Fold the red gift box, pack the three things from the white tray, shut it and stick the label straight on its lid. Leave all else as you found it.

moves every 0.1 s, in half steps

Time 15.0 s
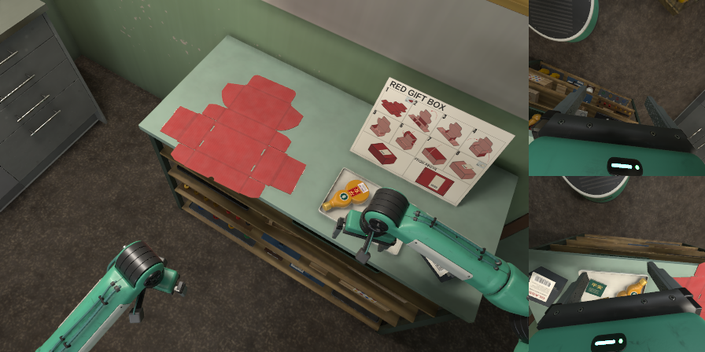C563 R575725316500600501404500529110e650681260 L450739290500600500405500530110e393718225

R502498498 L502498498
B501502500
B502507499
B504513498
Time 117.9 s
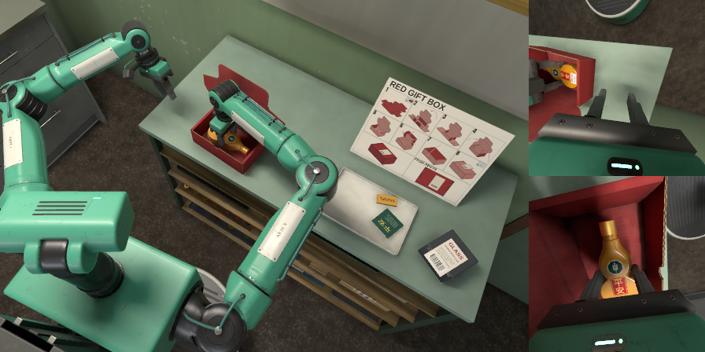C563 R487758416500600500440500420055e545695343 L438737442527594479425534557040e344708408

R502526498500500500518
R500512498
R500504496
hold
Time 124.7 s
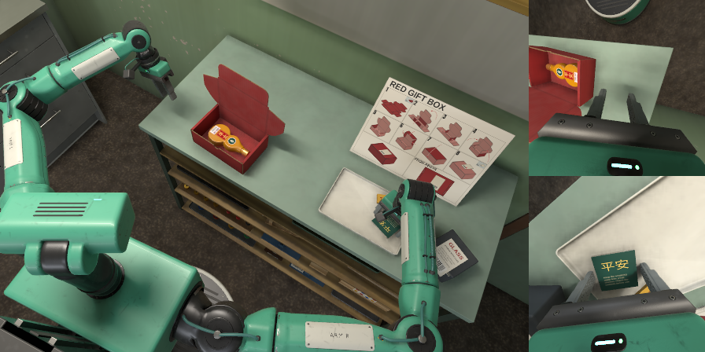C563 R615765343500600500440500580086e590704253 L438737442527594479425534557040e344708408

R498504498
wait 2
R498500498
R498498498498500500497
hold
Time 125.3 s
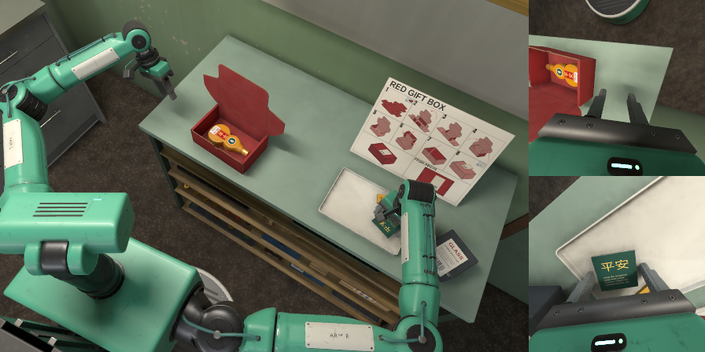C563 R615765343500600500440500580085e590704253 L438737442527594479425534557040e344708408

hold
R498498498500500500497
hold
R498498498500500500497
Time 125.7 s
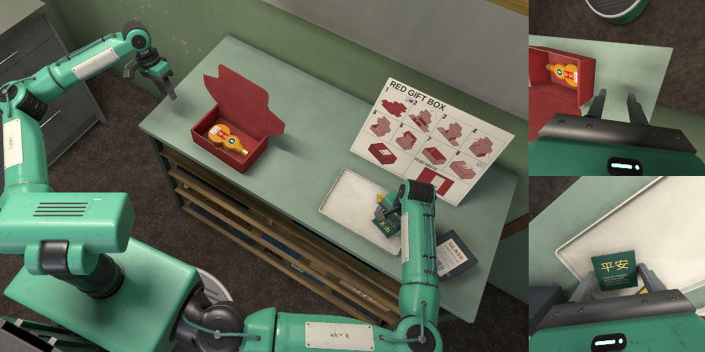C563 R615765343500600500440500580080e590704253 L438737442527594479425534557040e344708408

hold
R498496500498500500497
hold
R498498500500500498497
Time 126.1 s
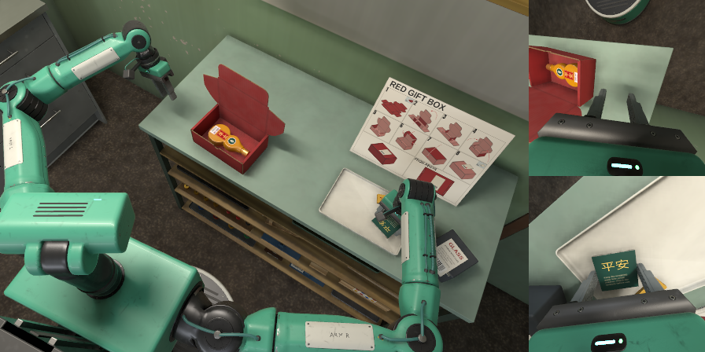C563 R615764343500600499440500580074e590704253 L438737442527594479425534557040e344708408

hold
hold
hold
hold
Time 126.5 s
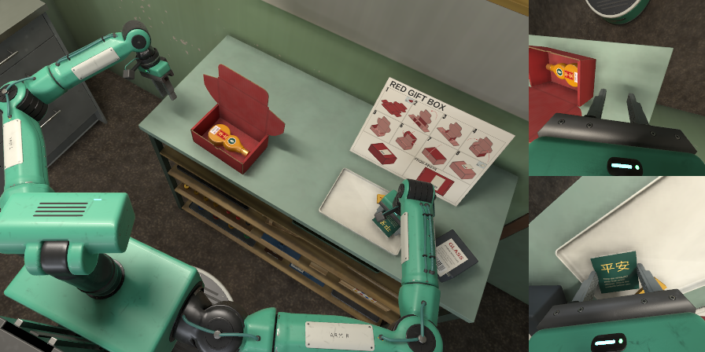C563 R615764343501600500440501580071e590704253 L438737442527594479425534557040e344708408

R500472498
R498442500
R492416503e498474506
R479404508
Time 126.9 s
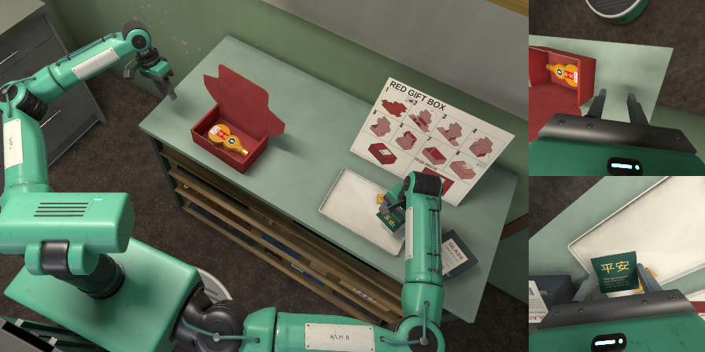C563 R614751343501600500440500580071e590701253 L438737442527594479425534557040e344708408

R450424522500498500500
R421456534500494500500
R405480541500494500500
R400492544500494502500e499482542
